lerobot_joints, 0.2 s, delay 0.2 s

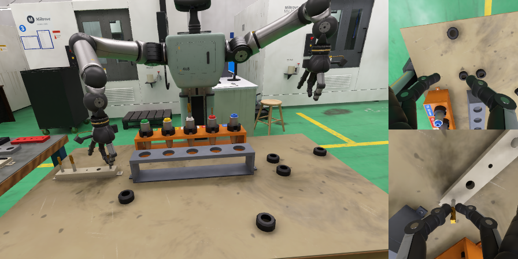R joints 107 49 -127 91 -65 10 -99, 557 -364 64, 1 0 -100, -65 -76 -1, 5, tips 0 -12 145, 23 102 129, 0 11 147, -23 102 129. L joints 148 60 -144 103 -84 25 -68, 472 441 262, 0 -1 -100, 99 -17 0, 43, tips 0 31 145, 23 -102 129, 0 -30 147, -23 -103 129. Torso joints 676. Base. Camera 1265 -28 450, -93 0 -36, 2 100 -5
{"right_j1.pos": 106.8, "right_j2.pos": 48.6, "right_j3.pos": -127.4, "right_j4.pos": 90.5, "right_j5.pos": -64.7, "right_j6.pos": 10.4, "right_j7.pos": -98.8, "right_grip.pos": 4, "right_thumb_x.pos": 0.0, "right_thumb_y.pos": -12.4, "right_thumb_z.pos": 145.4, "right_index_x.pos": 23.0, "right_index_y.pos": 102.2, "right_index_z.pos": 129.4, "right_middle_x.pos": 0.0, "right_middle_y.pos": 10.7, "right_middle_z.pos": 147.2, "right_ring_x.pos": -23.0, "right_ring_y.pos": 102.2, "right_ring_z.pos": 129.1, "left_j1.pos": 148.2, "left_j2.pos": 59.7, "left_j3.pos": -144.0, "left_j4.pos": 103.1, "left_j5.pos": -84.0, "left_j6.pos": 25.2, "left_j7.pos": -68.2, "left_grip.pos": 34, "left_thumb_x.pos": 0.0, "left_thumb_y.pos": 31.2, "left_thumb_z.pos": 144.6, "left_index_x.pos": 23.0, "left_index_y.pos": -102.1, "left_index_z.pos": 129.2, "left_middle_x.pos": 0.0, "left_middle_y.pos": -29.7, "left_middle_z.pos": 146.7, "left_ring_x.pos": -23.0, "left_ring_y.pos": -102.8, "left_ring_z.pos": 129.0, "t1.pos": 675.9, "forward.pos": 0.0, "left.pos": 0.0, "turn_left.pos": 0.0}

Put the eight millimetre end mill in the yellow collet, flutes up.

{"right_j1.pos": 108.1, "right_j2.pos": 48.9, "right_j3.pos": -127.1, "right_j4.pos": 91.2, "right_j5.pos": -65.9, "right_j6.pos": 10.9, "right_j7.pos": -98.7, "right_grip.pos": 0, "right_thumb_x.pos": 0.0, "right_thumb_y.pos": -6.2, "right_thumb_z.pos": 142.4, "right_index_x.pos": 23.0, "right_index_y.pos": 92.8, "right_index_z.pos": 137.0, "right_middle_x.pos": 0.0, "right_middle_y.pos": 0.0, "right_middle_z.pos": 142.1, "right_ring_x.pos": -23.0, "right_ring_y.pos": 94.2, "right_ring_z.pos": 136.3, "left_j1.pos": 148.3, "left_j2.pos": 59.8, "left_j3.pos": -144.0, "left_j4.pos": 103.1, "left_j5.pos": -84.0, "left_j6.pos": 25.2, "left_j7.pos": -68.2, "left_grip.pos": 35, "left_thumb_x.pos": 0.0, "left_thumb_y.pos": 31.8, "left_thumb_z.pos": 144.5, "left_index_x.pos": 23.0, "left_index_y.pos": -102.2, "left_index_z.pos": 129.1, "left_middle_x.pos": 0.0, "left_middle_y.pos": -29.6, "left_middle_z.pos": 146.8, "left_ring_x.pos": -23.0, "left_ring_y.pos": -102.8, "left_ring_z.pos": 129.2, "t1.pos": 675.9, "forward.pos": -0.1, "left.pos": 0.0, "turn_left.pos": 0.0}
